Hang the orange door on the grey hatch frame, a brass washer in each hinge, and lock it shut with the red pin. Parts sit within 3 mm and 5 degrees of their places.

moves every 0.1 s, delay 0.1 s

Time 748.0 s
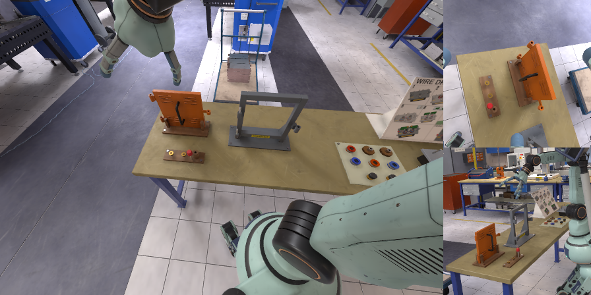C557 R454544339451574546571503570142t500418647i571541647m429541647e554504256

hold
B500501500
B501505499
B502509498
B503514497
B504518495
B505522494
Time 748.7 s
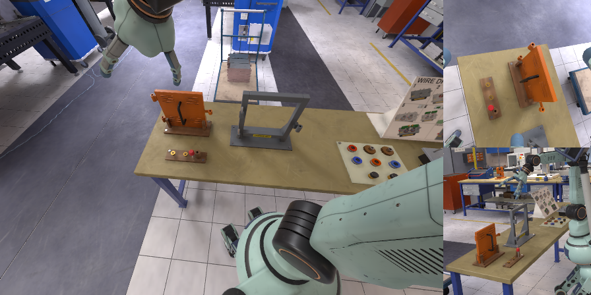C557 R454544339450574546571504570142t500418647i571541647m429541647e553504256

B505525494
B506529494
B506532493
B507534492
B507535491
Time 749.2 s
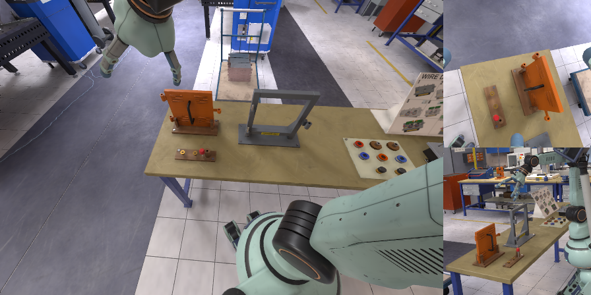C557 R454544339450574546571504571142t500418647i571541647m429541647e553504256

B508536491
B508536491
B508537491
B508537491
B507535492
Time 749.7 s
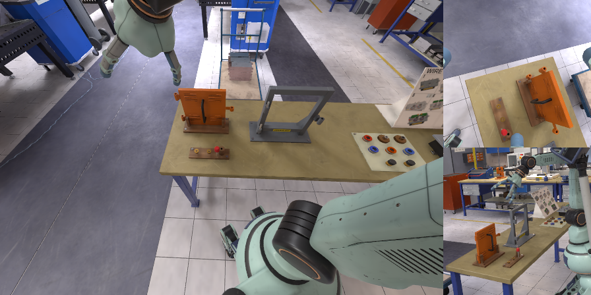C557 R454544339450574546571504570142t500418647i571541647m429541647e553504256

B507533492
B506531492
B506528493
B505526494
B505522495
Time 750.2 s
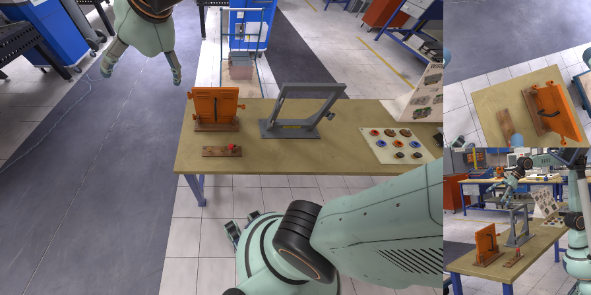C557 R454544339451574546571503570142t500418647i571541647m429541647e554504256

B504518496
B503514497
B502510498
hold
hold
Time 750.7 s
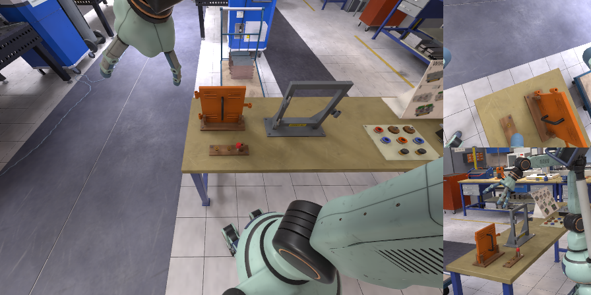C557 R454544339451574546571503570142t500418647i571541647m429541647e554504256

hold
hold
hold
hold
hold
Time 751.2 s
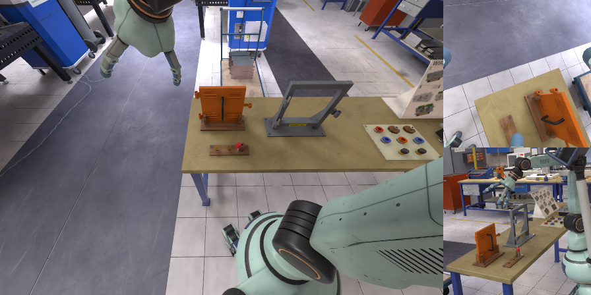C557 R454544339451574546571503570142t500418647i571541647m429541647e554504256

hold
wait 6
R502505501500499499500t500505500i495497500m505497500
R504510502500498498500t500512500i490494500m510494500
R505514502500497496500t500511500i490494500m510494500
R507517502500497495500t500509499i491495499m509495499
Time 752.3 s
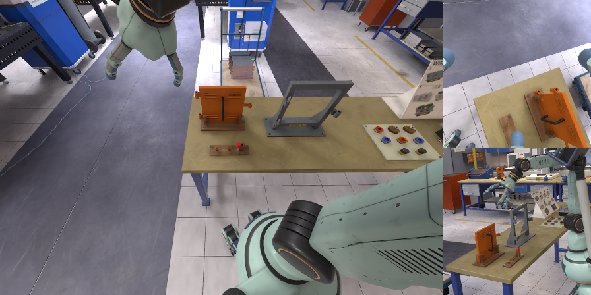C557 R455546339451574545570502571134t500424647i565537647m435537647e553504256

R509524504499496494500t500506500i491495500m509495500
R511529505499495493500t500505500i490495500m510495500
R513533506500494492500t500506500i490494500m510494500
R514535506500493492500t500507500i490494500m510494500
R513535505499493492500t500508500i490494500m510494500
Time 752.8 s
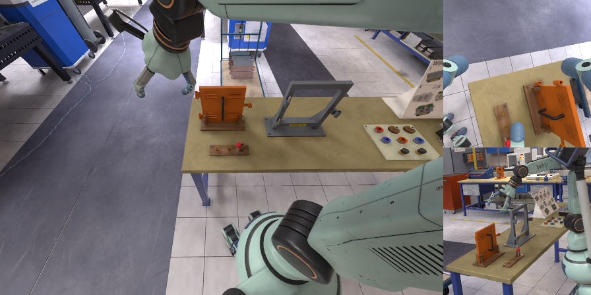C557 R461561341456580541563495577103t500437647i550529647m450529647e551504256

R513535506499494491500t500508500i490494498m510494498
R514536506500494491500t500508500i490494494m510494494
R514536506500494491500t500509500i490494490m510494490
R513536506499493491500t500509500i489494488m511494488
R513535506499493491500t500512494i490494492m510494492
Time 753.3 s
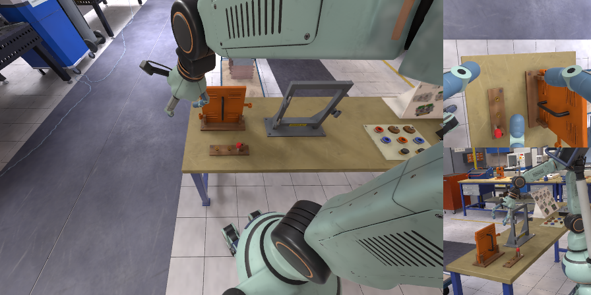C557 R469581344465587535551487585068t500450647i533519641m467519641e546504259

R514535505500494491500t500512490i491495496m509495496
R514536505500494491500t500512488i493496499m507496499
R513536505500493491500t500511491
R513536506500493491500t500508496
R513535506499494492500t500506499
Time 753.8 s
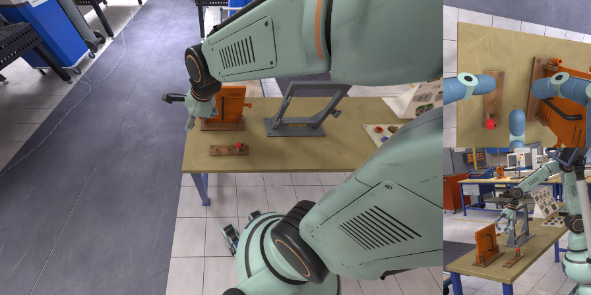C557 R476601347476592530537480591036t500469634i521512633m479512633e540504266

R514535506499494492500t500505500
R514536506500494491500t500495502i497498498m503498498
R513535505500494491500t500502500i501500500m499500500
R513535505500493491500t500503499i501501500m499501500
R513536506500493491500
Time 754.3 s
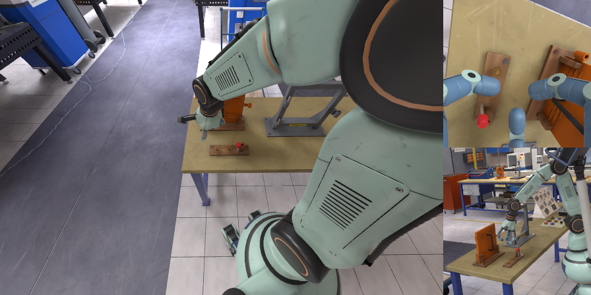C557 R484620350488596526522477595031t500472634i519510632m481510632e532507277

R513536506499494492500
R512536506499495493500
R510534506500495494500
R508533506500496495500
R505527505500498497500
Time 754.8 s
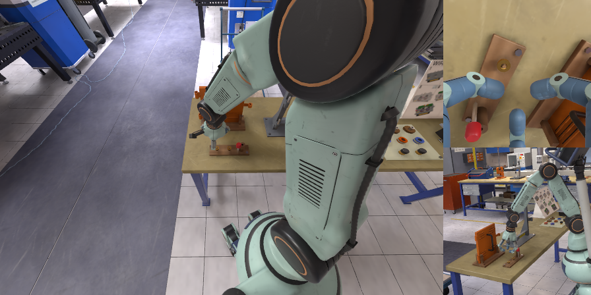C557 R491640353499597524507476597030t500477633i520512632m480512632e524513290

R502522505
R500515504
R500510503
R500505501
hold
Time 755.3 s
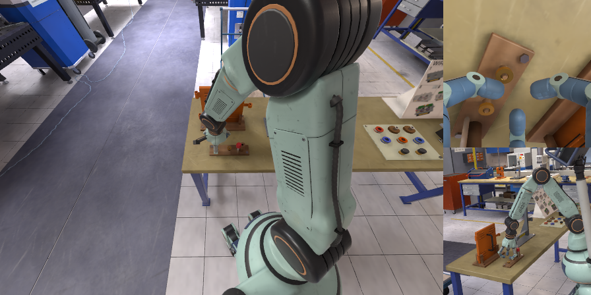C557 R493651355501597524504476597030t500477633i520512632m480512632e519519299

R500500500
hold
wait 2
R500505498
R500511495
R499515494
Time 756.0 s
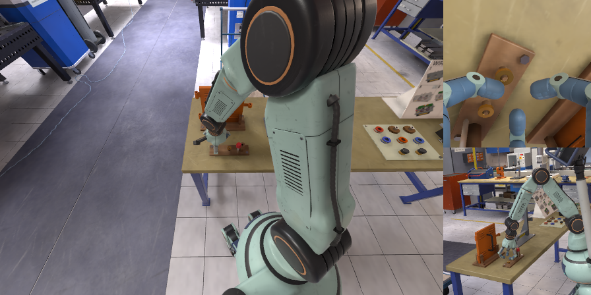C557 R493652355501597524505476597030t500477633i520512632m480512632e519519299

R499516495501500500500
R500514497
R500510499
R500506500
hold
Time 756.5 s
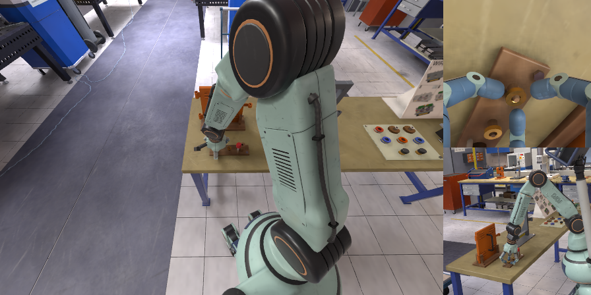C557 R493660353501597525504475597030t500477633i520512632m480512632e516522303

hold
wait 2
Rt500505500i496497500m504497500
hold
Rt500504500i496497500m504497500
Rt500504500i496498500m504498500
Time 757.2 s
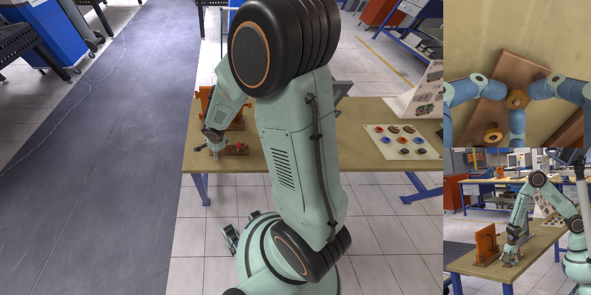C557 R493660353501597525504475597023t500481633i517510633m483510633e515523303

Ri496498500m504498500
Rt500499500i496498500m501500500
Rt500501498i498499498m503499498
Rt500503497i495498496m505497496
Rt500505497i494497495m508495495
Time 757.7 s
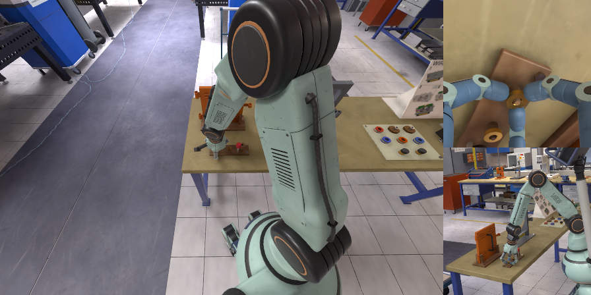C557 R493660353501597525504475597018t500482632i514508633m485509633e515523303

hold
Rm507496496
hold
hold
R501496500
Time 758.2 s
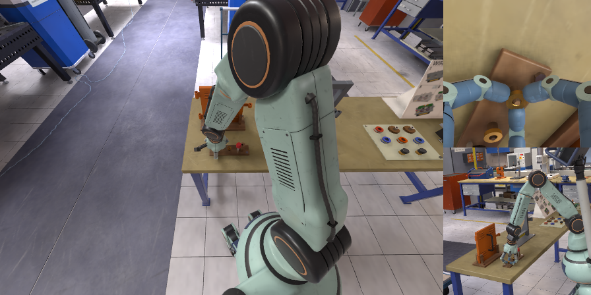C557 R493660353501597525504475597016t500483632i514507631m486508632e515523303

R501491500
R500485500
R501478500
R507469501501500499500
R516463502502500499500
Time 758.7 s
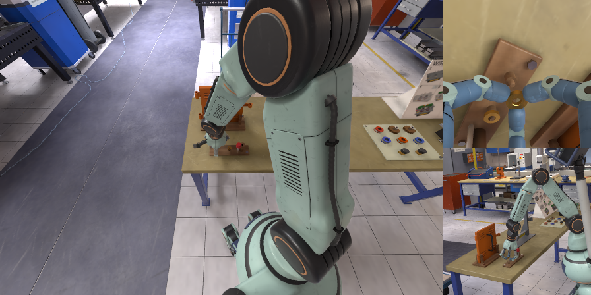C557 R493652353501597525504475597016t500483632i514507631m486508632e518519299

R529464505503500500500
R539469507504499500500
R544472508505499499500
R546473508506500499500
R547473509506500499500
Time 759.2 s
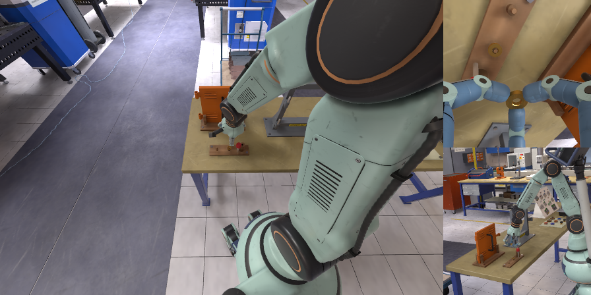C557 R512634356501595532503468595016t500483632i514507631m486508632e531510285

R548474509506499499500
R548475509506499499500
R549476508506499499500
R549480509506499499500
R550485509506499499500
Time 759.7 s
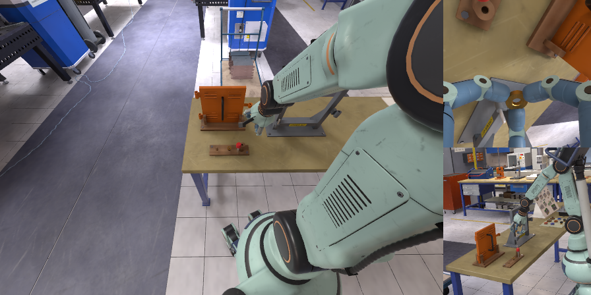C557 R538620361500590543502457590016t500483632i514507631m486508632e539505271

R551494509506499499500
R550503509506499499500
R541516508505499499500
R531527507504500499500
R524530509503500498500
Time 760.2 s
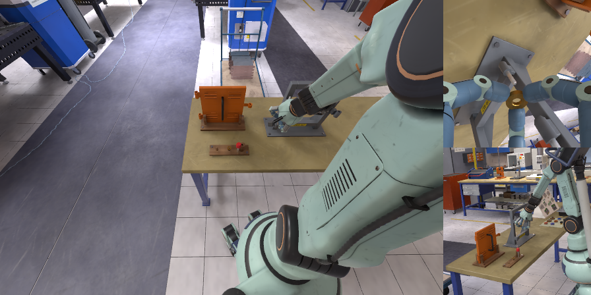C557 R562622366499586552500448586016t500483632i514507631m486508632e541506274

R519528516503500498500
R514522522
R507512521501500500500
R501503516
R499499508
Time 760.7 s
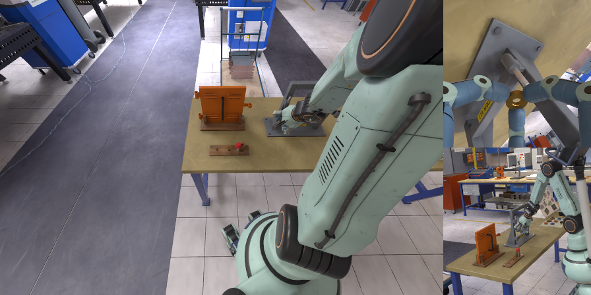C557 R570633375500584554500446584016t500483632i514507631m486508632e548511292

Ri495498498m506495496
hold
hold
R498502506
R497504511
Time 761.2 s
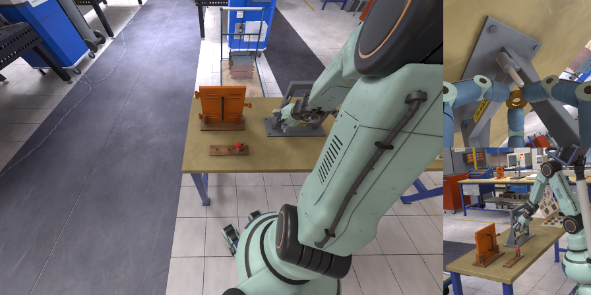C557 R570633376500584555500445584016t500483632i514507632m485507632e548512293

R497507511
R498508508
R499509504
R500507501
R500507500
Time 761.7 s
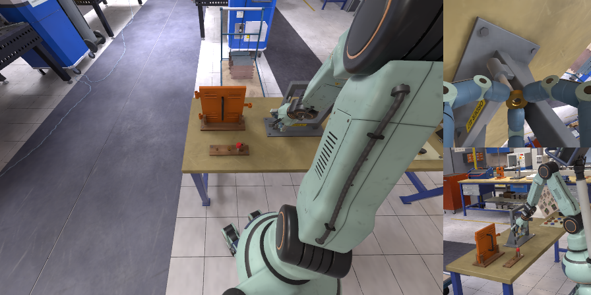C557 R569637381500584555500445584016t500483632i514507632m485507632e549515298

R500509500
R500511501
R500514500
R500514500
R500512500
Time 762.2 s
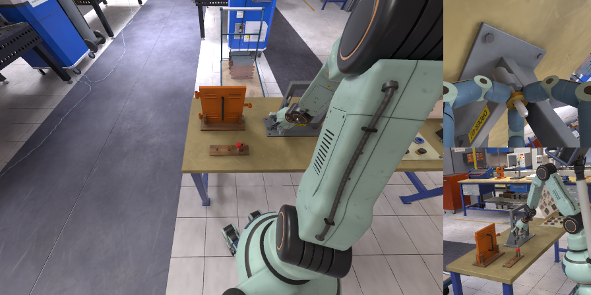C557 R569643381500584555500445584016t500484631i514507632m485507632e550517303

R500508500
Rt500499503i494496496m508495495
hold
R500502502t500497506i493496495m509495494
Rt500498504i494497496m507496495
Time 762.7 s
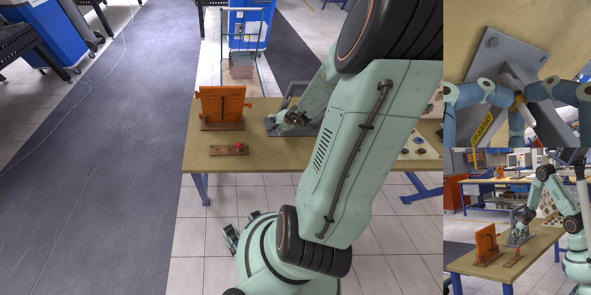C557 R569645380500584555500445584015t500488627i514508632m485508633e550518305

R500503502t500499501i498499499m502499499
Rt500499500i501500500m499500500
R500503502t500496501i503501500m497501500
R500501501t500494503i504502500m497502500
R500497497t500495503
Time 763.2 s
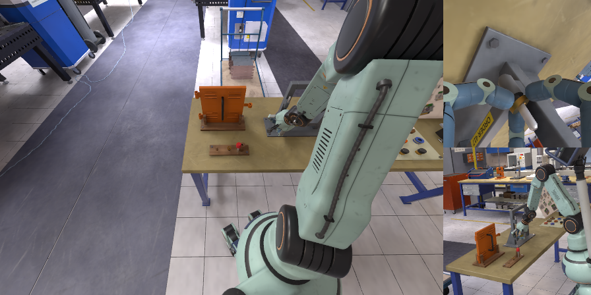C557 R569646380500584554500446584018t500487625i516509633m482510633e551518305

R500493493t500496503
R500491487t500497502i502501500m499501500
R500492481t500496503
R498491474t500496504
R493490468499499500500t500497503
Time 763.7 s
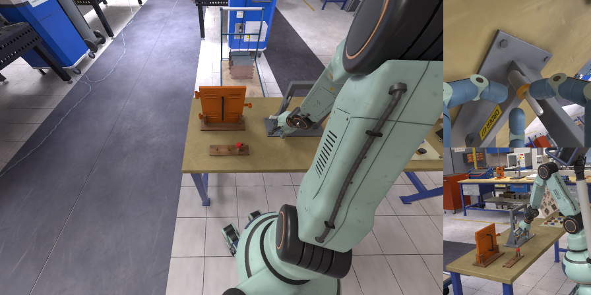C557 R569642373500584555500445584027t500480630i520511633m480511633e549515300

R479488469495498500500
R466487475492497499500t500499501
R466489485493497499500m500500499
R472492493495497500500t500499500
R476494496495497500500
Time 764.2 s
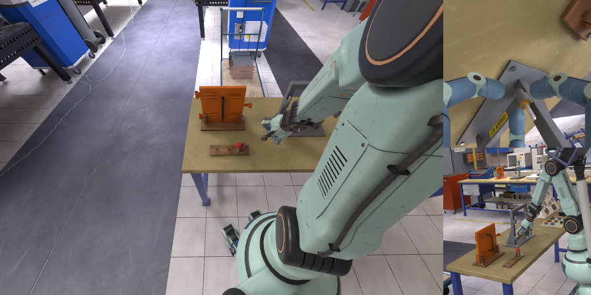C557 R556635360499588547496453588029t500477633i520511633m480511633e543508285

R475494497495498500500
R473493496495498500500
R471493495494497500500
R471493494494497500500
R467493494493497499500
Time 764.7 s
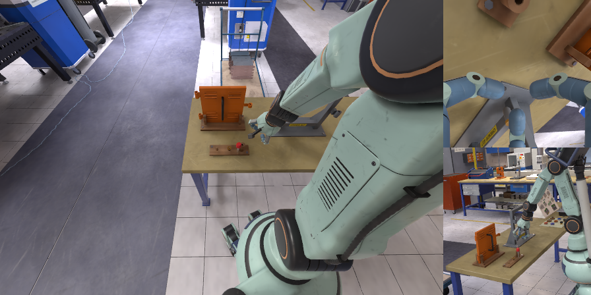C557 R541632358497592538491462592030t500477633i520511633m480511632e539507279

R458494492491497499500
R452499491490496499500
R451508491490496500500
R456521492491496500500
R465534494493497500500
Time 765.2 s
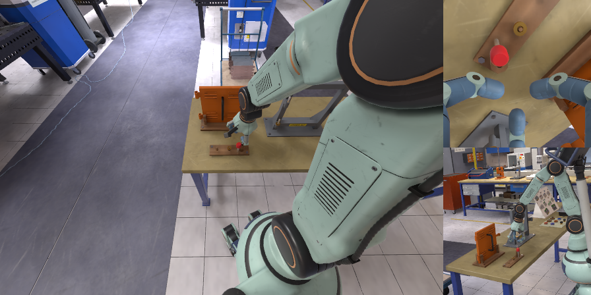C557 R518633353498597522484478596030t500477633i520511633m480511632e536508280

R475541498495498501500
R486539501497499501500
R494532503
R498523502
R500514501
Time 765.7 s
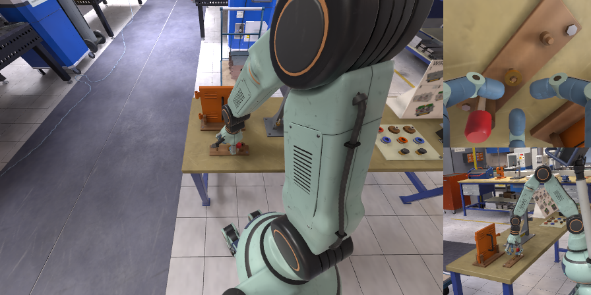C557 R508652352497599516481484597030t500477633i520511633m480511632e527516298

R500506501
hold
hold
R501506499
R500512499499500500500
R500513499
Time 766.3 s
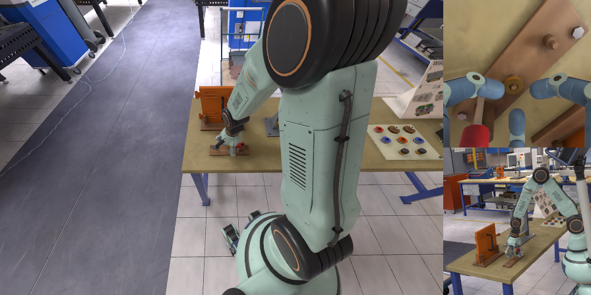C557 R508656353497599516481484597030t500477633i520511633m480511632e525519302

R500511500
R500506500
R500502500
hold
hold
Rt500505500i495497500m504498500
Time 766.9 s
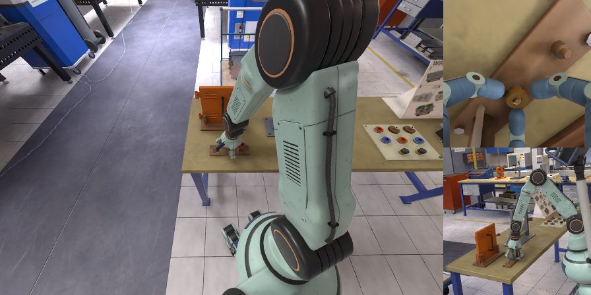C557 R508660352497599515481485597030t500477633i520511633m480511632e524521305

hold
Rt500505500m504498500
Rt500504500i495497500m504498500
Ri495497500m504498500
Rt500499500i499499499m501499500
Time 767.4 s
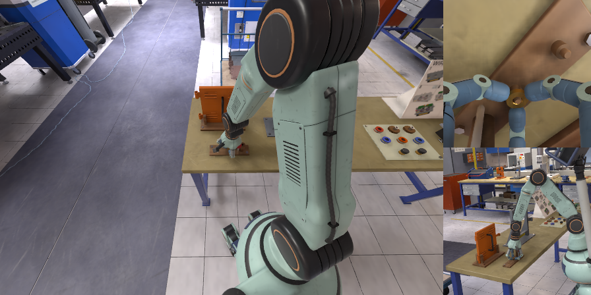C557 R508660352497599515481485597018t500483633i514508634m485509633e524521305

Rt500501498i496498496m503498497
Rt500504497i494496494m506496495
Rt500505497i493496495m507497495
hold
Rm506497497
hold
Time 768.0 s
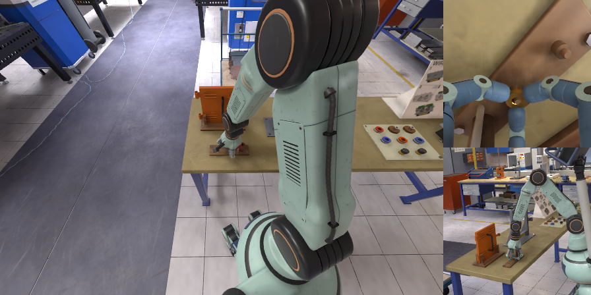C557 R508660352497599515481485597016t500483632i514508632m486508631e524521305

hold
R500496500
R500492500
R500486500
R501480500
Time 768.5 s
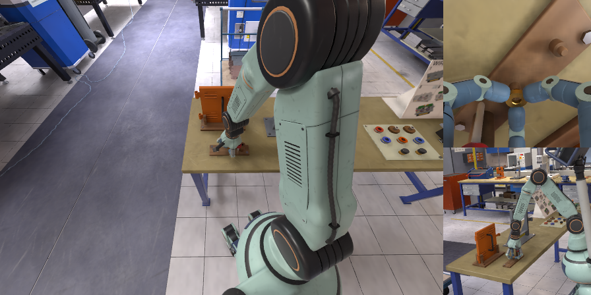C557 R508658352497599515481485597016t500483632i514508632m486508632e525520304

R505471501500501500500
R511463502500503500500
R521462505500506500500
R531464508501509500500
R537467510501510499500
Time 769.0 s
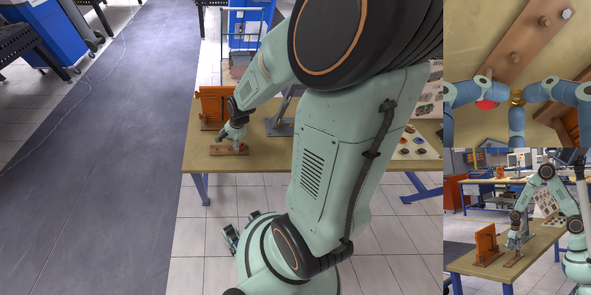C557 R513642354497599516486484598016t500483632i514508632m486508632e531512292

R539468511500510499500i495496497
R539469511500511500500
R540469510501511499500
R540468510501511499500
R540468510501511499500
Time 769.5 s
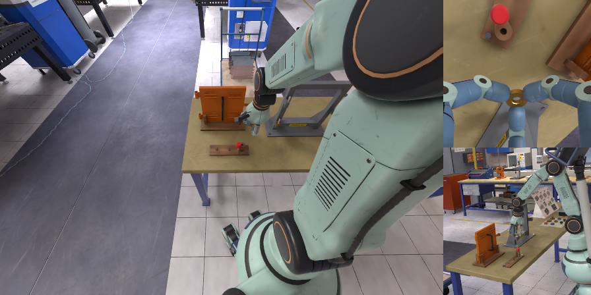C557 R534624359501599517506483598016t500483632i514507632m486508632e538507280

R539469511500511499500
R539470511500511499500
R539470513501510499500
R538471515501510499500
R532480520500508499500
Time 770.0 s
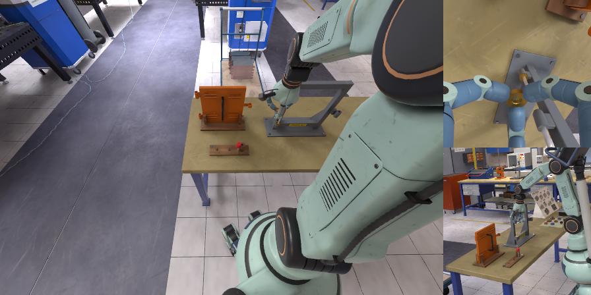C557 R556607365504598518525482595016t500483632i514507632m486508632e541506277

R524490525500505499500
R515497523
R507500516
R503501508
hold
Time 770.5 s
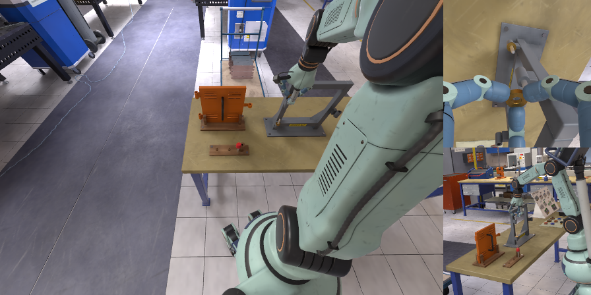C557 R568601376506598517533482593016t500483632i514507632m486508632e544509286

R500500500
hold
hold
R502501505
R504503510
R504506509
